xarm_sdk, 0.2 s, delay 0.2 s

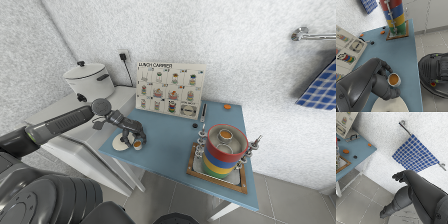R 393 -340 1102, 0 0 -100, 97 26 1, 96, tips 15 -12 123, 21 106 124, 4 106 125, -13 107 122, -28 104 102. L 284 372 829, -22 -14 -96, -68 73 5, 35, tips 15 -12 124, 15 -81 125, 6 -43 74, -10 -40 66, -21 -39 60. Base. Head 34 35. Camera 139 50 1282, 59 46 -66, 55 -83 -8
right.set_servo_cartesian([392.7, -339.9, 1102.2, 179.7, 0.0, 104.9])
right.set_gripper_position(850)
right.move_thumb(15.0, -12.0, 123.1)
right.move_index(21.1, 105.7, 124.2)
right.move_middle(3.9, 106.3, 125.3)
right.move_ring(-12.5, 106.7, 121.6)
right.move_little(-28.1, 104.4, 102.2)
left.set_servo_cartesian([284.0, 372.0, 829.4, 177.2, -15.2, -136.6])
left.set_gripper_position(310)
left.move_thumb(14.7, -12.1, 124.4)
left.move_index(15.2, -80.9, 125.1)
left.move_middle(6.3, -43.2, 74.3)
left.move_ring(-9.9, -40.4, 66.1)
left.move_little(-21.4, -38.8, 59.7)
base.move(0.0, 0.0, 0.0)
head.move(34.1, 34.6)

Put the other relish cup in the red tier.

right.set_servo_cartesian([392.7, -340.0, 1102.1, 179.7, -0.1, 104.9])
left.set_servo_cartesian([285.2, 371.6, 827.9, 177.2, -15.1, -136.6])
left.move_thumb(14.9, -12.1, 124.4)
left.move_index(15.2, -81.1, 125.1)
left.move_middle(6.3, -43.2, 74.4)
left.move_ring(-9.9, -40.0, 65.6)
left.move_little(-21.6, -38.7, 59.4)
base.move(-0.1, -0.2, 0.0)
